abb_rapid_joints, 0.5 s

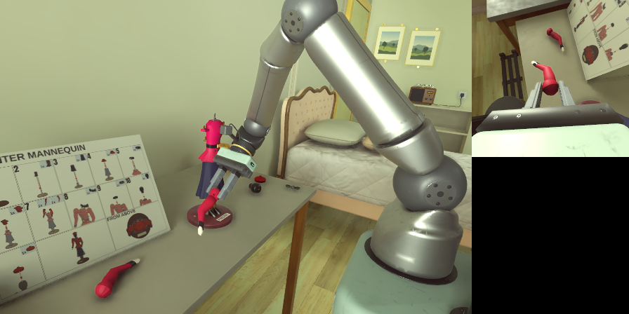R joints -21 38 -45 119 -106 -73 -148, 495 25 158, 13 65 -75, 98 -20 0, 33. Torso joints 469. Base. Camera 74 651 487, 49 -82 -29, -85 -52 7
MoveAbsJ [-20.5,38.0,-44.5,118.6,-106.3,-72.6,-148.5], vmax, fine, tool0;
g_MoveTo 33.0;
Set_torso [469.3];
Set_base [0.0,0.0,0.0];

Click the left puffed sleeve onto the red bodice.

MoveAbsJ [-34.8,28.8,-61.6,114.4,-127.5,-64.4,-126.4], vmax, fine, tool0;
g_MoveTo 29.3;
Set_base [0.0,-0.2,0.0];
